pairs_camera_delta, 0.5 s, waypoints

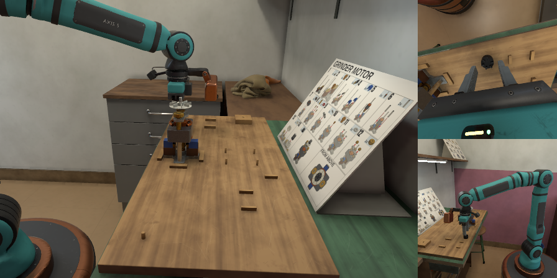R -101 -70 938, -3 93 38, 2 -38 93, 47. Camera 357, 2 -93 -38

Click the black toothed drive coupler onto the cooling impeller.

position x=+1 y=+32 z=+12
